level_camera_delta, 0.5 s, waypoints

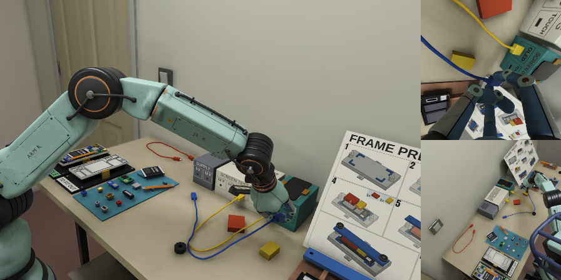R 209 471 643, 39 87 31, 66 -49 56, 23, tips 0 29 102, 15 5 143, -15 5 143. Base. Camera 565, 2 37 93, 100 -6 0

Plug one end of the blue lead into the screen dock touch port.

R511533540499481503485t500500500i486499493m514498493 B500500500
